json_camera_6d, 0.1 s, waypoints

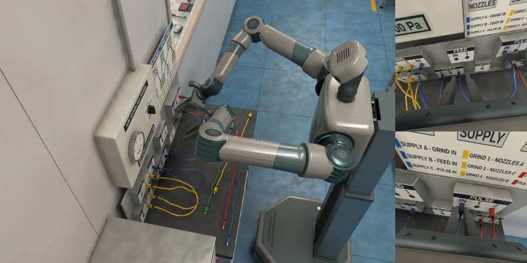R -95 -118 1855, -66 38 65, 21 -74 64, 16. L -52 22 1686, -66 37 66, 22 -74 64, 30. Base. Camera 1515, -4 -66 -75
{"right": {"position": [-0.095, -0.118, 1.855], "rotation": [-0.726, -0.552, -0.410, 0.205, -0.743, 0.637], "gripper": 0.016}, "left": {"position": [-0.052, 0.022, 1.686], "rotation": [-0.720, -0.563, -0.406, 0.221, -0.740, 0.636], "gripper": 0.030}, "base": [0.000, 0.000, 0.000]}

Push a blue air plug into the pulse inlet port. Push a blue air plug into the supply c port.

{"right": {"position": [-0.110, -0.120, 1.858], "rotation": [-0.722, -0.554, -0.413, 0.206, -0.743, 0.637], "gripper": 0.000}, "left": {"position": [-0.052, 0.022, 1.686], "rotation": [-0.716, -0.569, -0.404, 0.227, -0.737, 0.636], "gripper": 0.030}, "base": [0.000, 0.000, 0.000]}
